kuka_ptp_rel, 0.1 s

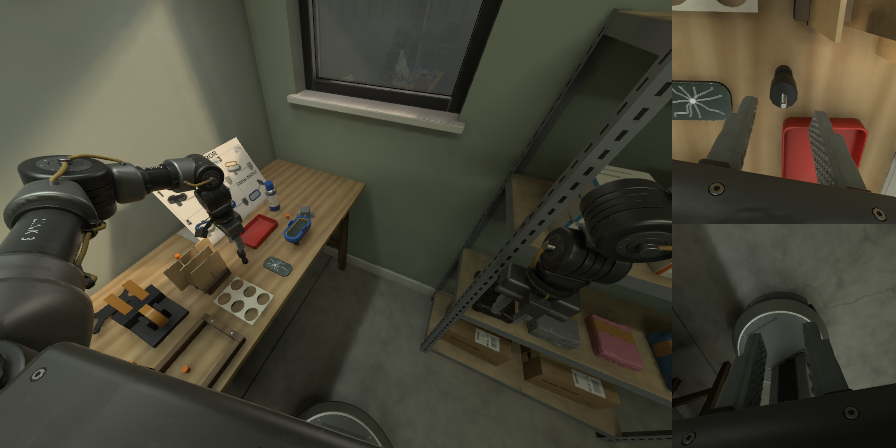R joints 111 43 -119 129 -70 3 12, 419 -290 241, 0 0 -100, -34 -94 0, 31. L joints 86 52 -109 76 -68 3 91, 537 481 115, 0 0 -100, 42 91 0, 43. Torso joints 828. Base. Camera 128 20 726, 68 17 -71, 24 -97 0

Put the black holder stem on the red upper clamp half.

R: PTP_REL {A1 0.04, A2 0.01, A3 0.01, A4 0.13, A5 -0.02, A6 -0.02, A7 0.11}
L: PTP_REL {A1 -0.08, A2 0.15, A3 0.14, A4 0.17, A5 0.01, A6 -0.14, A7 0.52}
